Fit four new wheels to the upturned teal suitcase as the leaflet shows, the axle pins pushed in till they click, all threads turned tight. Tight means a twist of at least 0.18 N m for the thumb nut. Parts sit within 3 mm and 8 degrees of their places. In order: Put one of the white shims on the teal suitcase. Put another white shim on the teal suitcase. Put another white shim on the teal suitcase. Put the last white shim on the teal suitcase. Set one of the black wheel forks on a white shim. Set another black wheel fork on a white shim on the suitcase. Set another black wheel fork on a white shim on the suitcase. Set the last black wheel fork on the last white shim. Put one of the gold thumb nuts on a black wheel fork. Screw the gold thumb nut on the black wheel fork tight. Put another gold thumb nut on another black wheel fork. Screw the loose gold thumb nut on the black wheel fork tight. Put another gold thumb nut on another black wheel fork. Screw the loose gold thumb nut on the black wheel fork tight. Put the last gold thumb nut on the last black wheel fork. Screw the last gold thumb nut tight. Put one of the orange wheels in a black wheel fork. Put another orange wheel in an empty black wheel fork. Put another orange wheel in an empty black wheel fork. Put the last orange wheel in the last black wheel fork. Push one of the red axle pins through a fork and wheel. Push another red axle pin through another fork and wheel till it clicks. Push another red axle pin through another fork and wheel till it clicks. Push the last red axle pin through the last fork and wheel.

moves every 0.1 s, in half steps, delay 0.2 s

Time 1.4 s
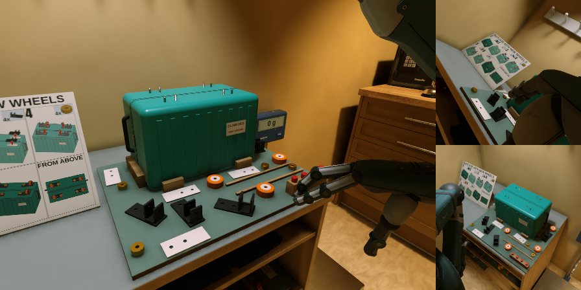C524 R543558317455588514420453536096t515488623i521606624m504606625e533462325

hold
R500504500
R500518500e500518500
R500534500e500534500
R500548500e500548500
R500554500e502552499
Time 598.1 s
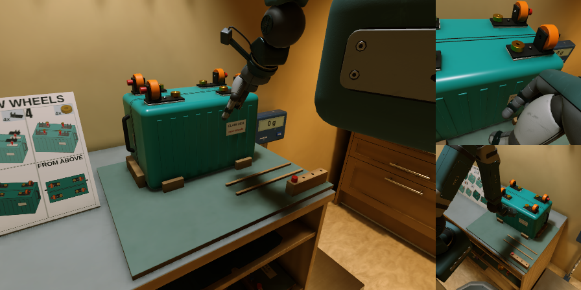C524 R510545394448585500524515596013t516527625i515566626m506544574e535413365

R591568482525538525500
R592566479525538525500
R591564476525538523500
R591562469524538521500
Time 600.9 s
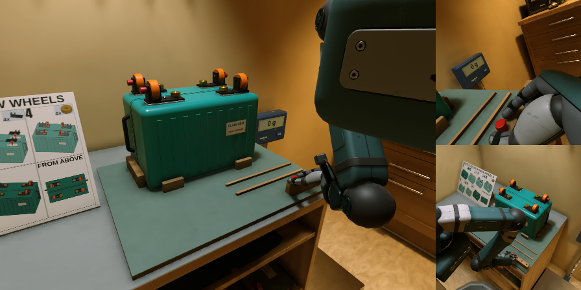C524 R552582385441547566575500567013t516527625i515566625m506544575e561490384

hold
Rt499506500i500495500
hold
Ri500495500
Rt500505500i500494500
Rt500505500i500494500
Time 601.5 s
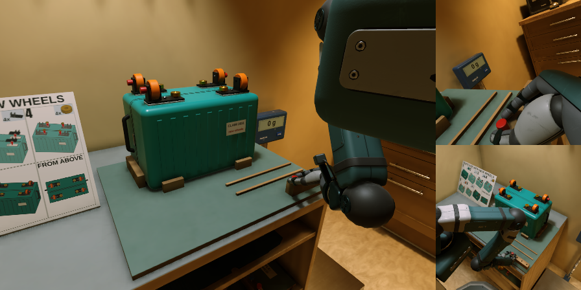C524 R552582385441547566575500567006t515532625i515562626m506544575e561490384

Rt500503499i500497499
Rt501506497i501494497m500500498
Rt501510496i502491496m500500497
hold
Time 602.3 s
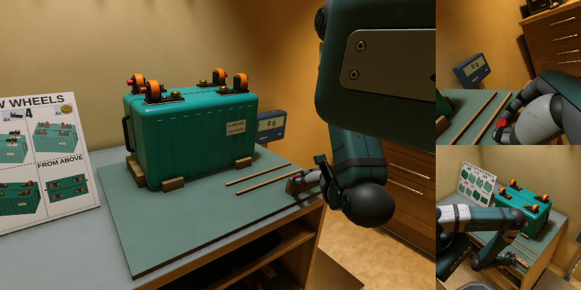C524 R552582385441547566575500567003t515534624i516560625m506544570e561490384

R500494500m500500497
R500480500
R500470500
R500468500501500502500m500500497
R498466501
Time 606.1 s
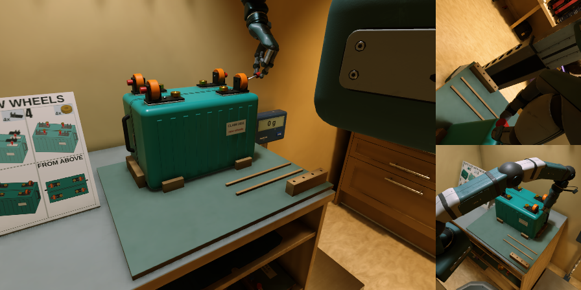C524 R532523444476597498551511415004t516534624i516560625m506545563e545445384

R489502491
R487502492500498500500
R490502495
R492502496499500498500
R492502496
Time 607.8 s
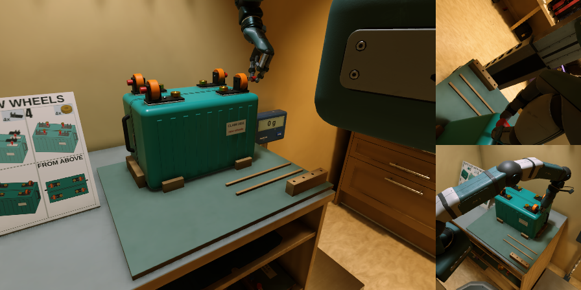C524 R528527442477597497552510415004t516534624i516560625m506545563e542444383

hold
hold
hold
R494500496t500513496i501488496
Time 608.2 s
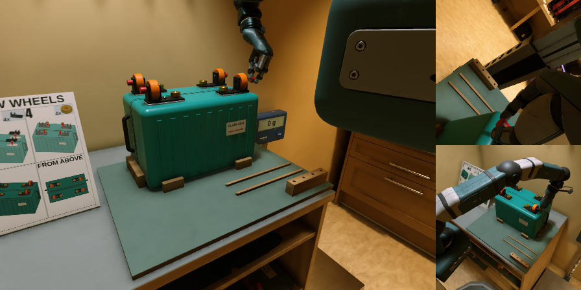C524 R527527442478597497553510416004t516534624i516560625m506545563e542444383

R489502493501500497500t502524490i504477490m500499501
R484502491t504535482i507466482
R484500491501500497500t504536481i507466481
R484500491t503535482i507465481m500500499
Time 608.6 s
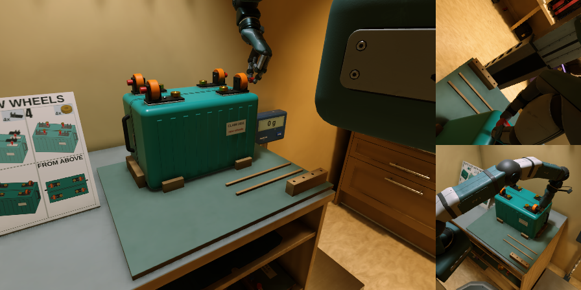C524 R526527441478598498553510415001t516536624i516559625m507544564e541443383

R487500492501500497500m500501499
R487500492
R487500492499500498500
R484500491499500496500
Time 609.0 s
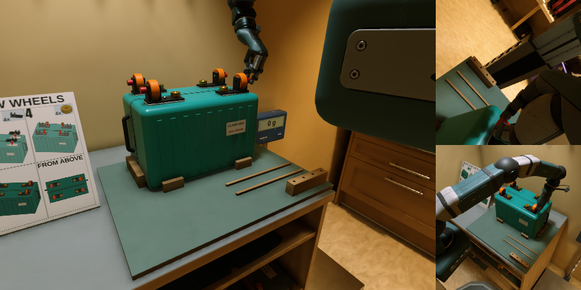C524 R523527439480598499553510416001t516536624i516559625m507545563e539441382

R484500489
R487500492501500497500
hold
hold
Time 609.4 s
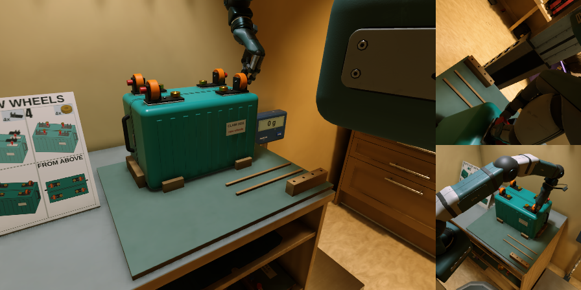C524 R521527438481598499552509415001t518536624i517559625m507545563e538441381

R492502494
R492502494
hold
hold
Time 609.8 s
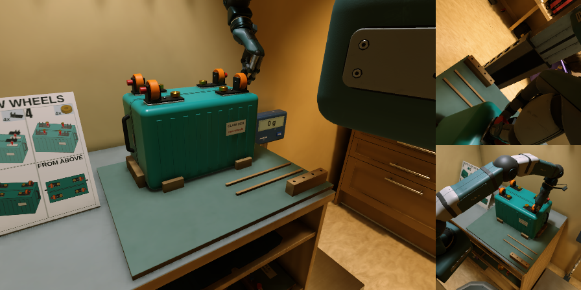C524 R521527438481598499552509415001t519536624i517559625m507545563e538441381

hold
R494502496
hold
R492502494
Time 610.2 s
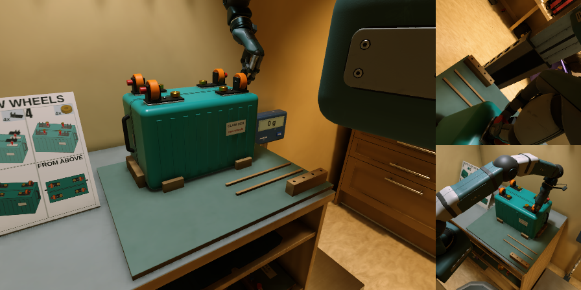C524 R521527438481598499552509415001t520536624i517559625m507545563e537441381

hold
hold
hold
hold
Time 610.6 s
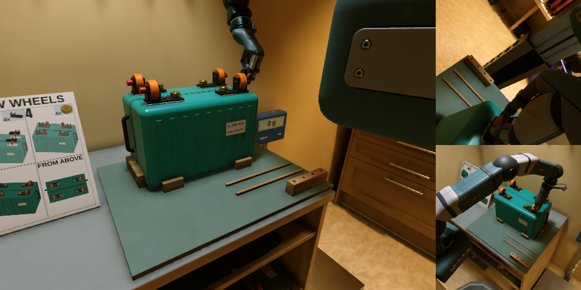C524 R521527438482598499552509415001t520536624i517560625m507545563e537440381

R496502499t500523490i503475489
R501502502500500500500t500506498i501494498
Rt500498500i500501500
R503502501t499496500i499503500
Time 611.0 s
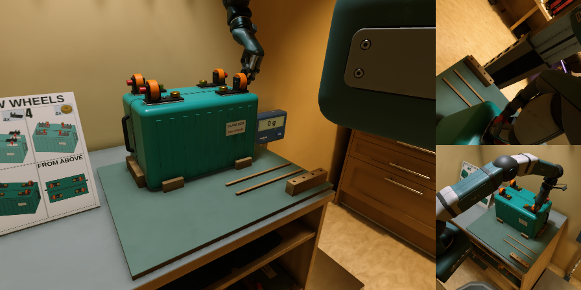C524 R521527438481598499552509415002t521536624i518561626m507545563e538441381

R510494505500502500500t499492500i499506500m500500501
R518486509t496478500i498519499m500499505
R522474507501502502500t496476501i498524499m500500506
R521466499t497482500i499516499m500500506
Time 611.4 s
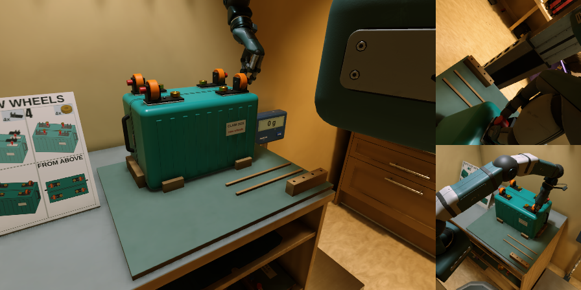C524 R522526438481598499552509415015t519527624i517569626m507545564e539441381

R520458478498502501500t498492500m500500506
R522456459m500499505
R527454442500504500500
R531452430t499500500m500499502
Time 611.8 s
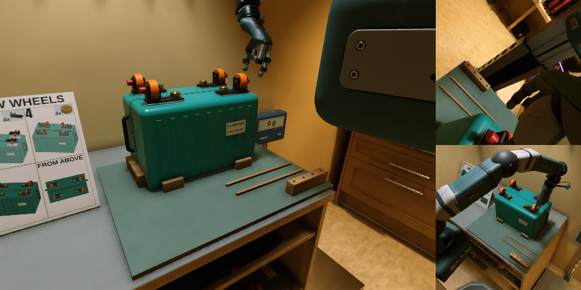C524 R527518435480598499550509414040t516509624i516585625m507544572e542430378

R534452425500504500500
R533456430497504499500i500500501
R521472455
hold
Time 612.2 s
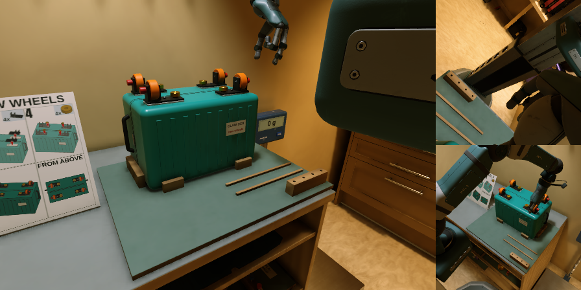C524 R534508420481598500548510413040t515509624i516585625m507543574e547411368

R500500500
R499500503500500500500
hold
hold
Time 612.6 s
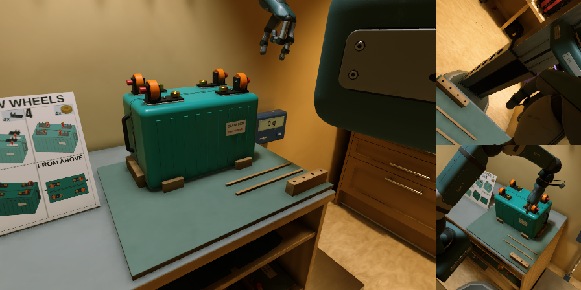C524 R535507418481598500548509413040t515509624i515585626m507543574e547409366

hold
hold
hold
R501500502
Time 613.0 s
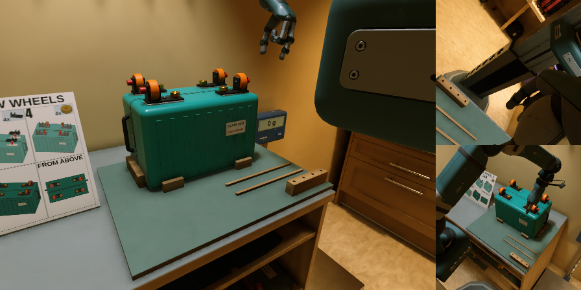C524 R535507418481598500548509413040t515509624i515585626m507543574e547409366

hold
hold
hold
hold
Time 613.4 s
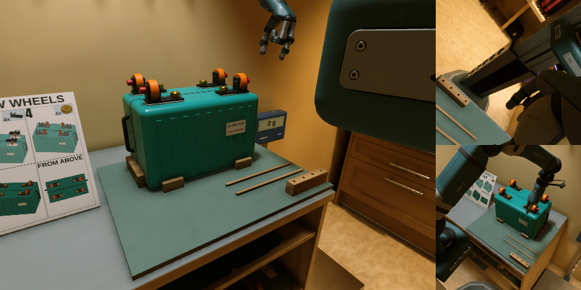C524 R535507419481598500548509413040t515509624i515585626m507543574e547409366

hold
hold
hold
hold
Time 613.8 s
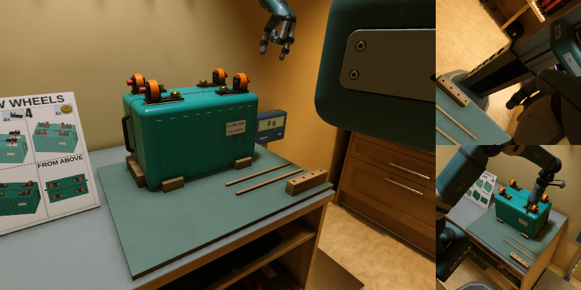C524 R535507419481598500548509413040t515509624i515585626m507543574e547409366

hold
hold
hold
hold
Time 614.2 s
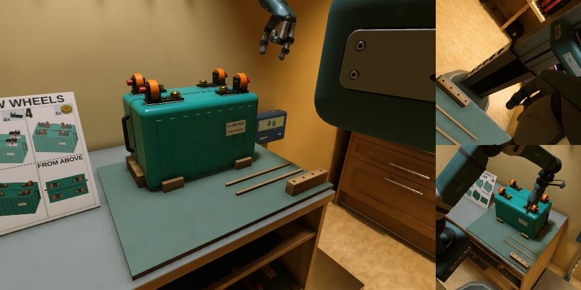C524 R535507419481598500548509413040t515509624i515585626m507543574e547409366

done
